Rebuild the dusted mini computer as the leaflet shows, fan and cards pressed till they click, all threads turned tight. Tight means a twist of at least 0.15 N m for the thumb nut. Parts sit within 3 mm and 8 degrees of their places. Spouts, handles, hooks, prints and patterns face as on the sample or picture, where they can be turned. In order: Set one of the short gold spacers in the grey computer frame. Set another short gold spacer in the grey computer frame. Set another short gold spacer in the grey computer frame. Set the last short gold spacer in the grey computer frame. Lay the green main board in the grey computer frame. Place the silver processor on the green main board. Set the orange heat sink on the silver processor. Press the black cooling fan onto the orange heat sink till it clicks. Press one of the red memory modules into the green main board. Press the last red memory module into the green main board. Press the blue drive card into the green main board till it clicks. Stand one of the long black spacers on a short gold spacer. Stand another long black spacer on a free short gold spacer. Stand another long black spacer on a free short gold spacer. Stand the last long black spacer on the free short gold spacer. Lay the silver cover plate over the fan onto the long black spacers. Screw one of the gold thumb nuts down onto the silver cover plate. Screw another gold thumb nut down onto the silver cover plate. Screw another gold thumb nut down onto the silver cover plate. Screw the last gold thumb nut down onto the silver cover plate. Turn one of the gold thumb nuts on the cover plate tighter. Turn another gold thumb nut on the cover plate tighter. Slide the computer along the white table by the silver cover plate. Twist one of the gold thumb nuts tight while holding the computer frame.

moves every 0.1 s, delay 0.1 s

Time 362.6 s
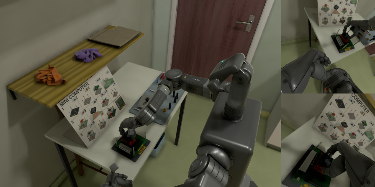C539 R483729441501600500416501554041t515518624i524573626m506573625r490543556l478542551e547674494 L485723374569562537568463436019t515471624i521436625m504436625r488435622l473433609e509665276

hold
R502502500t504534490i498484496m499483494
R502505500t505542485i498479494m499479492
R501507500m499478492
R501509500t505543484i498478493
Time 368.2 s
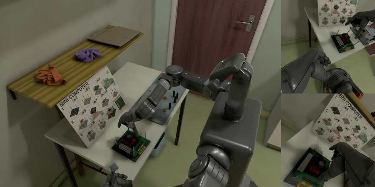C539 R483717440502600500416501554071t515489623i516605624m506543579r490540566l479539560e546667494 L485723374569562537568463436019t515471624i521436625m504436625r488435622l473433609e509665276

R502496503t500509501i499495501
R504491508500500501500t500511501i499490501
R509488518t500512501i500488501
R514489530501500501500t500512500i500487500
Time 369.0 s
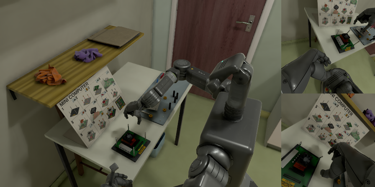C539 R492713460500600502416499554035t515512625i515581625m506544575r490540566l479539560e565664511 L485723374569562537568463436019t515471624i521436625m504436625r488435622l473433609e509665276

R522500549t500509500i500488500e547500525
R522501550500501501500t500509500i500488500e548500521
R522502550500501501500t500509500i501489500e549500517
R522502550501500502500t500510500i500495500e549499513
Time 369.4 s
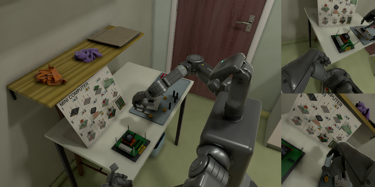C539 R499713479498600502416497554018t515522625i515567625m506543574r490540566l479539560e581664519 L485723374569562537568463436019t515471624i521436625m504436625r488435622l473433609e509665276

R521503549t500503499i500496499
R522504550501500501500t501515496i502484495m500500498r500500498l500500498
R521503550501500501500t500503500i500499500m500500499r500500501l501500500
R521503550501500502500t501508498i501494498m500500499r499500500l500500499
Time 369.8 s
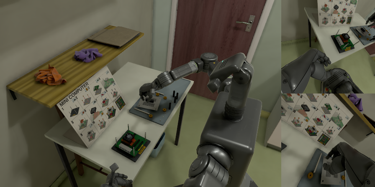C539 R509715501496600503416495554003t515532623i516557624m506544574r490540565l479539559e602664523 L485723374569562537568463436019t515471624i521436625m504436625r488435622l473433609e509665276

R522503550t500495502i499508503m500500501r500500501l500500501
R522503550501501501500t499497501i499505502
R520503549501501502500
R521504550
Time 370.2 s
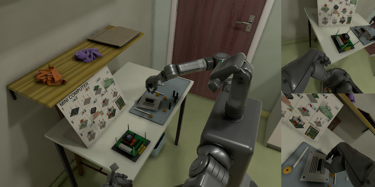C539 R518716522494600505416492554002t515534624i516559625m506544574r490540566l479539559e619664523 L485723374569562537568463436019t515471624i521436625m504436625r488435622l473433609e509665276

R521503549e522494496
R520503549501500501500
R520503549501500502500
R521505548501500502500
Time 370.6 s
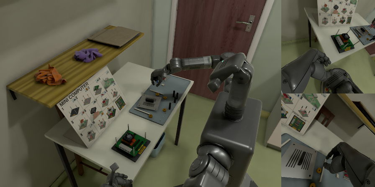C539 R527718546492600505416490554003t515533624i516560626m506544574r490540566l479539560e630663521 L485723374569563537568463436019t515471624i521436625m504436625r488435622l473433609e509665276

R520504547
R520504547501500501500
R519505546501500501500
R519506546501500501500
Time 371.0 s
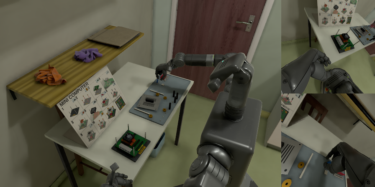C539 R535720565490599506417488554003t515533624i516560626m506544574r490540566l479539560e632663520 L485723374569563537568463436019t515471624i521436625m504436625r488435622l473433609e509665276

R519507545501500501500
R518508544502501502500
R518510541
R516511538501500501500
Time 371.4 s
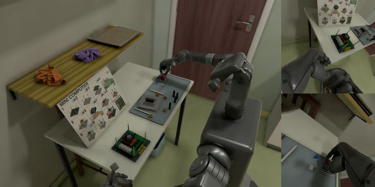C539 R543724584488599507417486554003t515533624i516560626m506544574r490540566l479539560e629665521 L485723374569563537568463436019t515471624i521436625m504436625r488435622l473433609e509665276

R512514529e481507503
R507516517
R503513508
R501510502501500500500
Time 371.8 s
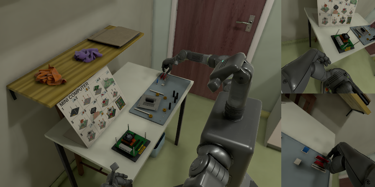C539 R549731597487599507417485554003t515533624i516560626m506544574r490540566l479539560e621669522 L485723374569563537568463436019t515471624i521436625m504436625r488435622l473433609e509665276

R500505500
R500502499
hold
hold
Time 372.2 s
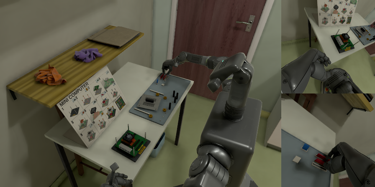C539 R549733598487599508417484554003t515533624i516560626m506544574r490540566l479539560e621670522 L485723374569563537568463436019t515471624i521436625m504436625r488435622l473433609e509665276

hold
hold
R499498498
hold
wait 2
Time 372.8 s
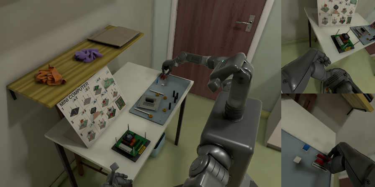C539 R549733597487599508417484554003t515533624i516560626m506544574r490540566l479539560e621670522 L485723374569563537568463436019t515471624i521436625m504436625r488435622l473433609e509665276

R500505500500501500500
R500510500
R500512500
R500510500
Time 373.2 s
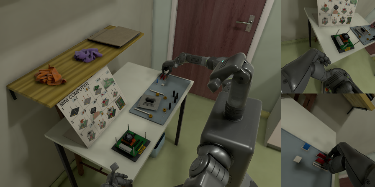C539 R548735597487599508418484555003t515533624i516560626m506544574r490540566l479539560e620671522 L485723374569563537568463436019t515471624i521436625m504436625r488435622l473433609e509665276

R500505500501500499500
R500501499
hold
Rt500503500i500496500
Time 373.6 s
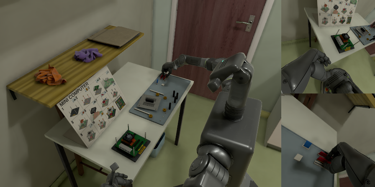C539 R549738598487599509418485555003t515533624i516560626m506544574r490540566l479539560e619672522 L485723374569563537568463436019t515471624i521436625m504436625r488435622l473433609e509665276

Rt501505500i501494500
Ri501494500
Rt500504500i501494499
R500498499t500504500
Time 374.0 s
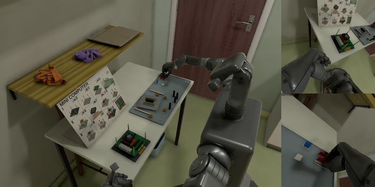C539 R549738598488599509418485555000t515537624i516555626m506544574r490540566l479539560e619672522 L485723374569563537568463436019t515471624i521436625m504436625r488435622l473433609e509665276

R500492499t500504499i501494498
R500485500t502515494i503484494m500500497r500500498l500500498
R500482500t503524489i505475488r500500497l501500497
R500484499t503526487i504473486m500500497
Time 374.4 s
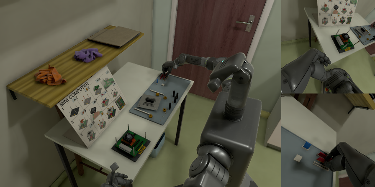C539 R549734598487599509418485555000t515539624i518552626m506544573r490540565l479539558e621670522 L485723374569563537568463436019t515471624i521436625m504436625r488435622l473433609e509665276

R500490499t503526487i504473485m500500497r500500497l501501497
Rt505526488i505473486m500500497r500500497
Rm500500497l500500498
Rm500500497r500500497l500500498
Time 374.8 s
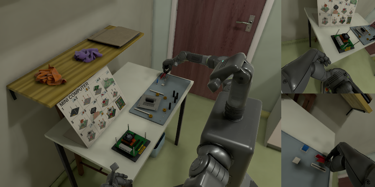C539 R549731598488599509418485555000t514540623i517551625m506544569r491540561l479540555e621669522 L485723374569563537568463436019t515471624i521436625m504436625r488435622l473433609e509665276

R499498499
R498493494m500500497r500501497l500501498
R496487487500501500500
R493485476m500500497r499501498l500501498
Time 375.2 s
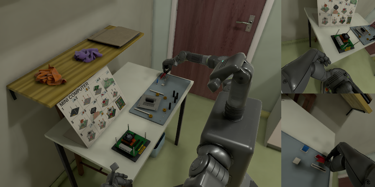C539 R548730596488599509418485555000t514540624i517551625m506544565r491541558l479540553e624667522 L485723374569563537568463436019t515471624i521436625m504436625r488435622l473433609e509665276

R488486464500502501500
R485488455
R483490449500502501500t506526488m500501499r500502499l500501499
R483492447499502501500
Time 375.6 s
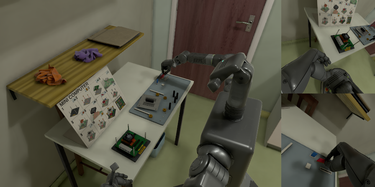C539 R544725583487599510419484557000t514540624i517551625m506544563r490541557l478541551e631664520 L485723374569563537568463436019t515471624i521436625m504436625r488435622l473433609e509665276

R482493447499502501500
R482494448500502500500
R482495448500502500500
R482495447499503501500
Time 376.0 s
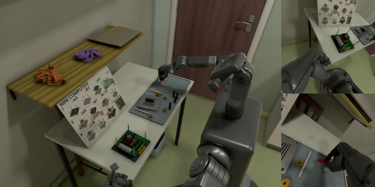C539 R536722561487599510421483559000t514540624i517551625m506545563r490543556l478542551e636663519 L485723374569563537568463436019t515471624i521436625m504436625r488435622l473433609e509665276

R483497448499503501500e492500503
R482497448e486498505
R482496449500502501500e480502505
R483497448e478503506
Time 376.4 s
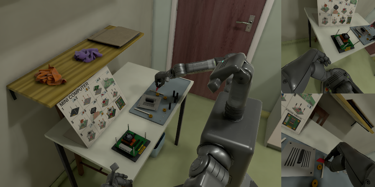C539 R528720535486598511423482562000t514540624i517551625m506545563r490543556l478542550e630663521 L485723374569563537568463436019t515471624i521436625m504436625r488435622l473433609e509665276

R483498448499502500500e471505506
R482497448500502500500e465507506
R483497449500502500500e459507504
R483498449500502500500t507526487e455507503
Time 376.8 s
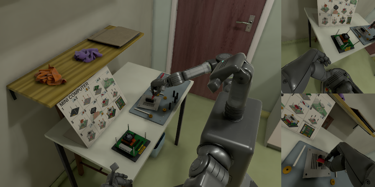C539 R521719516485598511425481564000t514540624i517551625m506545563r490543556l478542550e620665523 L485723374569563537568463436019t515471624i521436625m504436625r488435622l473433609e509664276

R483497448500502501500e450508500
R483497448500502501500e446508496
R484497450499502500500e444509491
R484497450499502500500e443509487
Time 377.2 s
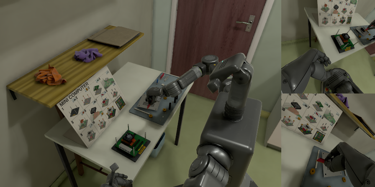C539 R514718493484598512428480566000t515540623i517551625m506545563r490543556l478542550e599669523 L485723374569563537568463436019t515471624i521436625m504436625r488435622l473433609e509665276

R484499450500502500500e440509481
R483499450500502500500e440509475
R484499451500502500500e444510471
R485500451500502501500e448510467
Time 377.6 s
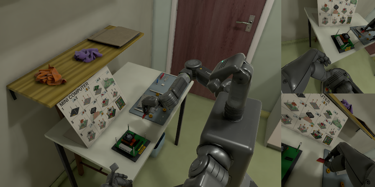C539 R506718469485598512430480569000t515540623i517551625m506545563r490543556l478542550e568674512 L485723374569562537568463436019t515471624i521436625m504436625r488435622l473433609e509665276

R485502452500502501500e450502464
R485503454500502501500e452488462
R486505455e456479461
R487509458500501500500e462480460
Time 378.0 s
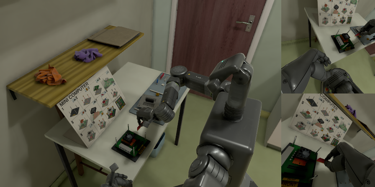C539 R499719448484598513433479571000t515540623i517551625m506545563r490543556l478542550e548670496 L485723374569562537568463436019t515471624i521436625m504436625r488435622l473433609e509665276

R489513463500502500500e469486462
R493516476e481497472
R497517488e491506485
R500514497e497508494
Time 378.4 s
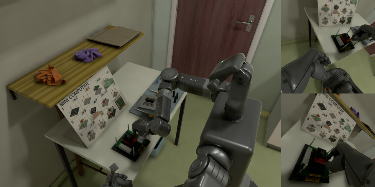C539 R494724435484598514434479572000t515540623i517551625m506545563r490543556l478542550e539667485 L485723374569562537568463436019t515471624i521436625m504436625r488435622l473433609e509665276

R501509500
R501503500
R501501500
hold
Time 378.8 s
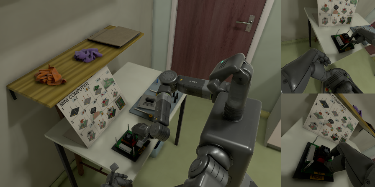C539 R494729434484598514434479572000t515540623i517551625m506545563r490543556l478542550e539670483 L485723374569562537568463436019t515471624i521436625m504436625r488435622l473433609e509665276

hold
Rt507526488
hold
R501499501
R501499502
hold
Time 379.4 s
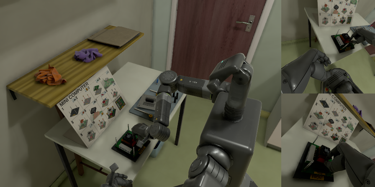C539 R494729434484598514434479572000t515540623i517551625m506545563r490543556l478542550e539670484 L485723374569562537568463436019t515471624i521436625m504436625r488435622l473433609e509665276

hold
hold
R501502500500498500500
R502504500500496499500
R502505501500496499500
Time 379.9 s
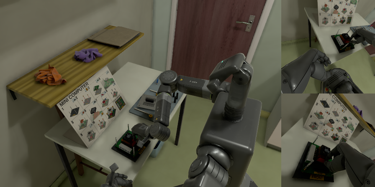C539 R494730434484598513433479571000t515540623i517551625m506545563r490543556l478542550e539670484 L485723374569562537568463436019t515471624i521436625m504436625r488435622l473433609e509665276

R501505501
hold
R501502500
Rt508526488
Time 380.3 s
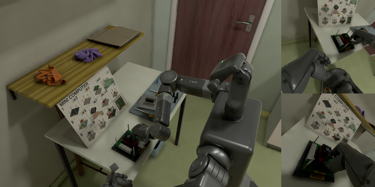C539 R494731434484598513431479569000t515540623i517551625m506545563r490543556l478542550e540670485 L485723374569562537568463436019t515471624i521436625m504436625r488435622l473433609e509665276

hold
Rt508529485i506471484
R502503500t509532484i507469482
R502506499t509532483i507468481
R503508499
R503511499
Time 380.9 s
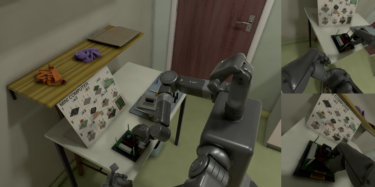C539 R494732434484598513431479569000t515540623i517552625m506545563r490543556l478542550e540671484 L485723374569562537568463436019t515471624i521436625m504436625r488435622l473433609e509665276

R503513500
R503515500t504531484i507467480
R503516499
R503519499
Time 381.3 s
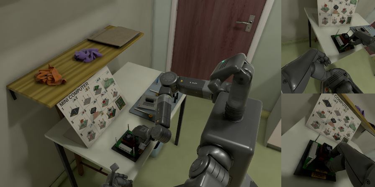C539 R495733434482597513431478569000t513542622i516553626m506545563r490543556l478542550e540673484 L485723374569563537568463436019t515471624i521436625m504436625r488435622l473433609e509665276

hold
Re499504498
R502511502
R502506502
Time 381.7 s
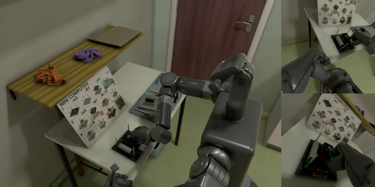C539 R495734433482597514431478569000t513546621i516556627m506545563r490543556l478542550e539673483 L486723373569562537568463436019t515471624i521436625m504436625r488435622l473433609e509665276

R501501503
R501497503
R501495502
R501493502
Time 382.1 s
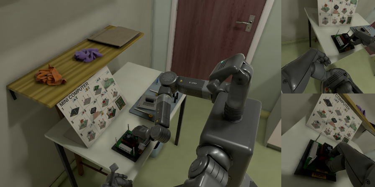C539 R494733434484598513431480569000t513545622i517555626m506545563r490543556l478542550e539672484 L485723374569562537568463436019t515471624i521436625m504436625r488435622l473433609e509665276

R501493501
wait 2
R502498501
hold
R502501501
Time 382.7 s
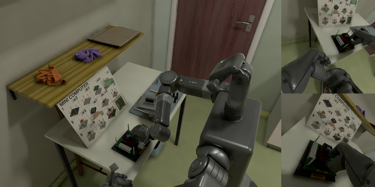C539 R494732434484598513431480569000t513545622i517555626m506545563r490543556l478542550e539671484 L485723374569562537568463436019t515471624i521436625m504436625r488435622l473433609e509665276

R502503501t504521490i505471486
Rt501507497i501490497
Rt500499500i500501500
Rt500499500i500501500
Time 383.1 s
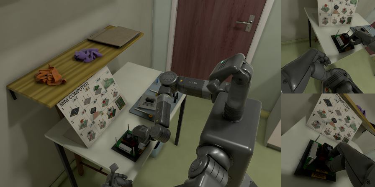C539 R494733434484598513431480569000t513544622i516556627m506545563r490543556l478542550e540672484 L485723374569562537568463436019t515471624i521436625m504436625r488435622l473433609e509665276

Rt500499500i500501500
R501499501t500498500i500502500
Ri500502499
Rt500498499i500502499
